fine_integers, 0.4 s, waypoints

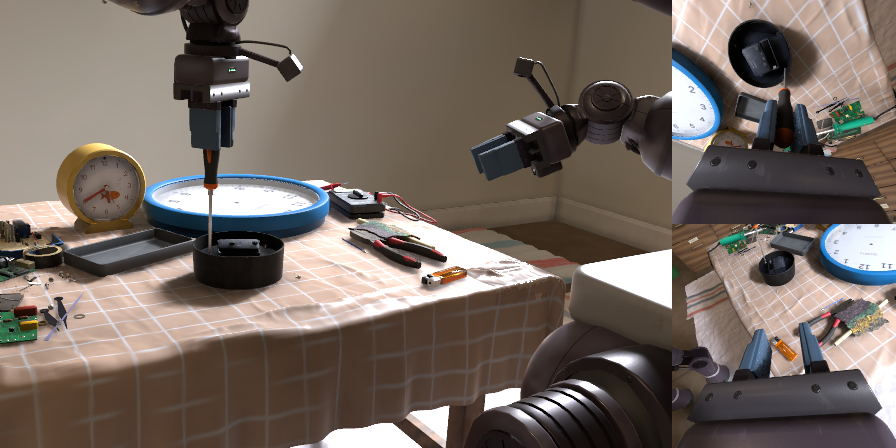R 572 -113 616, 41 81 -42, 89 -45 0, 36. L 687 245 646, -1 1 -100, -59 81 1, 20. Camera -236 610 812, 83 -50 -27, -50 -86 4
57227,-11338,61630,-19206,-11906,-12255,3633,68685,24484,64628,9727,-29831,-147,1959

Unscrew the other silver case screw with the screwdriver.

57220,-11320,61534,-19214,-11897,-12237,3633,68863,24438,64027,21820,-22550,-71,20
